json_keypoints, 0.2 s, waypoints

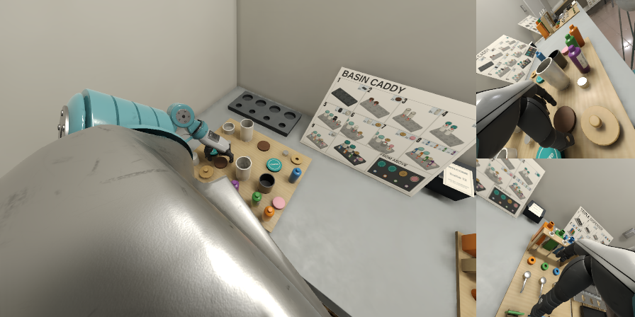R 461 -371 201, 1 0 -100, 100 0 1, 96, tips 15 -12 123, 21 106 124, 4 106 125. L 243 382 31, 0 0 -100, -76 65 0, 45, tips 15 -6 124, 15 -87 125, 6 -44 74. Base. Camera 106 59 539, 32 47 -82, 83 -56 0
{"right": {"points": [460.0, -370.3, 321.3, 403.1, -370.8, 200.8, 519.1, -370.7, 201.9], "thumb": [15.0, -12.0, 123.1], "index": [21.2, 105.6, 124.3], "middle": [4.0, 106.3, 125.3]}, "left": {"points": [243.9, 381.9, 151.4, 218.9, 402.9, 31.5, 268.0, 361.2, 31.3], "thumb": [15.5, -5.8, 123.9], "index": [15.3, -87.1, 125.2], "middle": [6.3, -43.5, 74.0]}, "base": [0.0, 0.0, 0.000]}

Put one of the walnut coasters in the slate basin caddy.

{"right": {"points": [460.0, -370.2, 322.0, 403.1, -370.8, 201.4, 519.1, -370.6, 202.5]}, "left": {"points": [243.8, 381.8, 142.4, 221.7, 400.6, 22.5, 265.2, 363.6, 22.3], "thumb": [15.4, -11.8, 123.9], "index": [15.3, -81.1, 125.2], "middle": [6.4, -43.5, 74.4]}}
